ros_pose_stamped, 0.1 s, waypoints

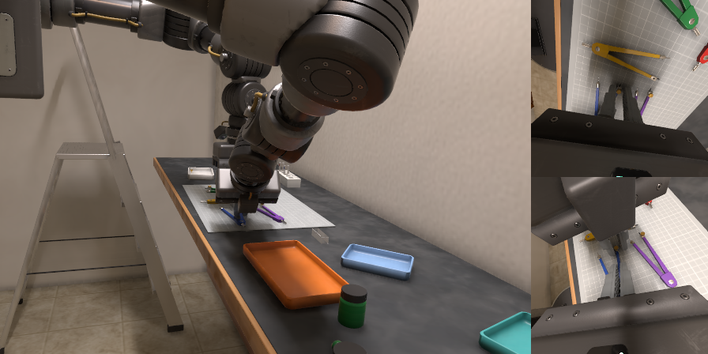R 473 -78 18, 26 70 -67, 94 -34 0, 5. L 491 -35 22, 0 0 -100, 99 -11 0, 14. Base. Camera 105 -786 257, 50 84 -21, 87 -50 6
right_pose: {position: {x: 0.4728, y: -0.0784, z: 0.0185}, orientation: {x: -0.749, y: -0.523, z: -0.335, w: 0.231}}
right_gripper: {position: 0.0047}
left_pose: {position: {x: 0.4909, y: -0.0349, z: 0.0221}, orientation: {x: -0.745, y: -0.667, z: -0.001, w: 0.000}}
left_gripper: {position: 0.0137}
base: {forward: 0.0000, left: 0.0000, turn_left: 0.000}

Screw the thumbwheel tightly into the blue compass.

right_pose: {position: {x: 0.4729, y: -0.0782, z: 0.0179}, orientation: {x: -0.752, y: -0.519, z: -0.337, w: 0.229}}
right_gripper: {position: 0.0005}
left_pose: {position: {x: 0.4908, y: -0.0340, z: 0.0231}, orientation: {x: -0.622, y: -0.783, z: -0.001, w: 0.000}}
